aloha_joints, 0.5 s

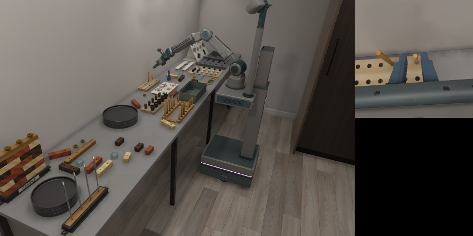R joints 14 50 26 80 -69 17 -124, 824 12 158, 70 0 -71, 0 -100 0, 22. Torso joints 520. Base. Camera -291 2146 980, 33 -80 -50, -92 -39 3
[0.252, 0.877, 0.450, 1.392, -1.207, 0.292, -2.160, 0.20, 0.520, 0.000, 0.000, 0.000]

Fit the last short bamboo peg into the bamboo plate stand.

[0.204, 0.959, 0.383, 1.326, -1.251, 0.249, -2.105, 0.20, 0.520, 0.000, 0.000, 0.000]
